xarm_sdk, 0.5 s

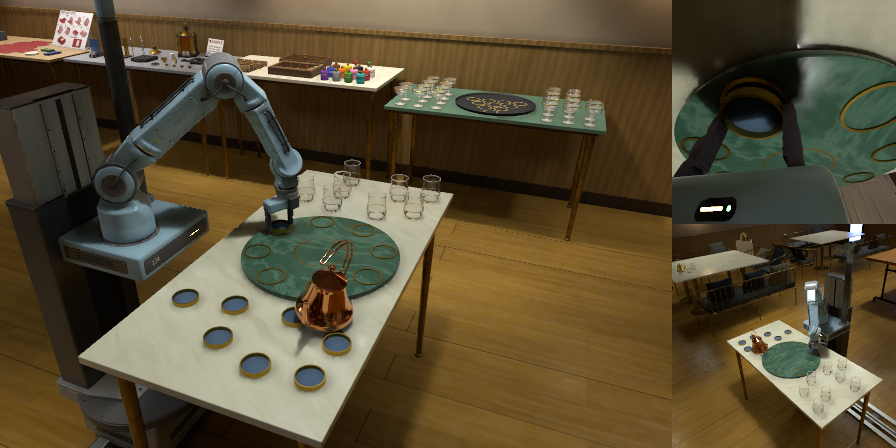R 424 297 43, 0 1 -100, 50 86 1, 66. Base. Camera 1137 -1025 827, -34 81 -47, 92 39 0
arm.set_servo_cartesian([424.5, 297.4, 42.7, 179.5, 0.0, 149.8])
arm.set_gripper_position(778)
base.move(0.0, 0.0, 0.0)

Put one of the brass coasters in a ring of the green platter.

arm.set_servo_cartesian([425.4, 298.7, 34.9, 179.5, 0.1, 149.8])
arm.set_gripper_position(850)
base.move(0.0, -0.2, 0.0)
